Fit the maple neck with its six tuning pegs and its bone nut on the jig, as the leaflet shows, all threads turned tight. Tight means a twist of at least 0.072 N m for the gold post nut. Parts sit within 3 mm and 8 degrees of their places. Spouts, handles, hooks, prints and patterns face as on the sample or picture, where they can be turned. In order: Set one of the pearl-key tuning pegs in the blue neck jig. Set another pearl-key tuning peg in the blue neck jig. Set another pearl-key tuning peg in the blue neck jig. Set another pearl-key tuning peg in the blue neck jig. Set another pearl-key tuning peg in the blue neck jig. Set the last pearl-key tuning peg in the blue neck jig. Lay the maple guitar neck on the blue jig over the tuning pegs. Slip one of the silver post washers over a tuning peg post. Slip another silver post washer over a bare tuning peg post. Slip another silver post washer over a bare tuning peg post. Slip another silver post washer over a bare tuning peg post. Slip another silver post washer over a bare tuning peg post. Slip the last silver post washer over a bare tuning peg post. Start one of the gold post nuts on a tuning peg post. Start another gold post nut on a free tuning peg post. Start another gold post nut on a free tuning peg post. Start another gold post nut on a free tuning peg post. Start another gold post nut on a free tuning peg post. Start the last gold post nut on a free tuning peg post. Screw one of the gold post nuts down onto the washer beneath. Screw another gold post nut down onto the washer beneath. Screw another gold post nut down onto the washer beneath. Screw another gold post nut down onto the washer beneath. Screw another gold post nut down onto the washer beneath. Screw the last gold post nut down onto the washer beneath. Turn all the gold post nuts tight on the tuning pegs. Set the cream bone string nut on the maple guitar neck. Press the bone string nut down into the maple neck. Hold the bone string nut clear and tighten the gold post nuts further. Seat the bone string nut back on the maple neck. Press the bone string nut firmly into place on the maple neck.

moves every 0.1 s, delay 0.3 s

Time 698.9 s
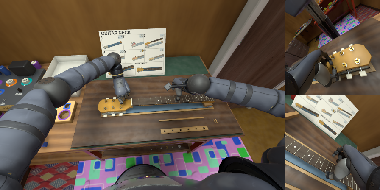C553 R544628346499600500494500600038t515510624i515583626m506544574r490540566l479539559e619574288 L470641347501600499457502590011t521471607i517436609m507456565r490458558l478459553e428573307 E491554

L499501491500448499500m499500505r500500504l500500503e440504471
R499501500 L499500491500448499500l500500502e445502468
L500500491500450499500r500500502e453498469
L500501492500453500500r500500502e462488475
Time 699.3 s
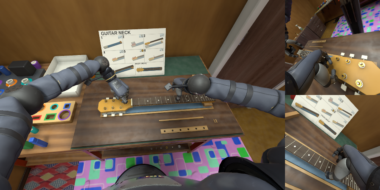C553 R544628346499600500494500600038t515510624i515583626m506544574r490540566l479539559e620574287 L471640344501600500409501540009t518470607i518435608m506457573r490459564l478460557e406574299 E491554

L500502493500458500500l501500501e472482483
L500501494501464499500r500501501
L501501494500468499500l500501501e486493489
L501501494500469499500l500501501e490510486
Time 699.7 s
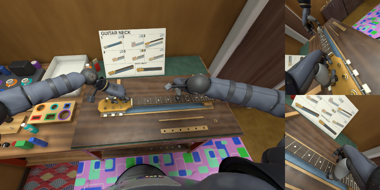C553 R544628347499600500494500600038t515510624i515583626m506544574r490540566l479539559e620574288 L470640341501600501402501482009t518470607i518435608m506457574r490459566l478460559e389570289 E491554

L501502494500468500500e494530480
L501501495500466500500e500543477
L500501496500465500500e507548477
L499503496501465500500e511542482
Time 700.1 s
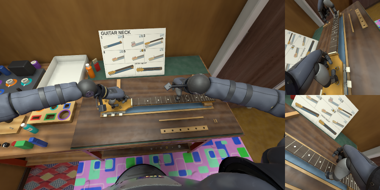C553 R544628346499600500494500600038t515510624i515583626m506544574r490540566l479539559e620574288 L471640338501600501420502440009t518470607i518435608m506457574r490460566l478461560e384574283 E491554

L499506497501470500500
L500511499500483501500
L500513499500494501500t500495500i501505500
L500510500
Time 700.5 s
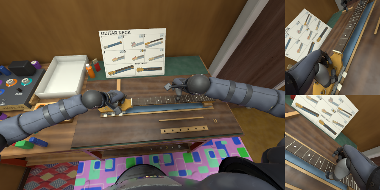C553 R544628346499600500494500600038t515510624i515583626m506544574r490540566l479539559e620574288 L470642336501600503460503408009t518470607i518435608m506457574r490460566l478461560e388591275 E491554

Li500505500
Lt499502500i500505500
Li500505500
Li501505500
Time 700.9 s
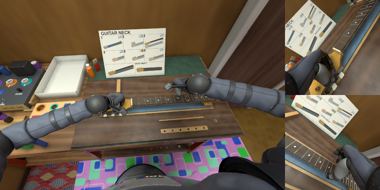C553 R544628347499600500494500600038t515510624i515583626m506544574r490540566l479539559e620574288 L470645336501600503462503407004t518467607i518440608m506457574r490460566l478461560e389593274 E491554

Lt500493497i501506496m500500499r500500499l500500499
Lt502484492i503513491m500500497r500500497l501500497
L500502498500502500500t503477486i504519485
L500501499500506500500i505520484m500500497r500500497l501499497
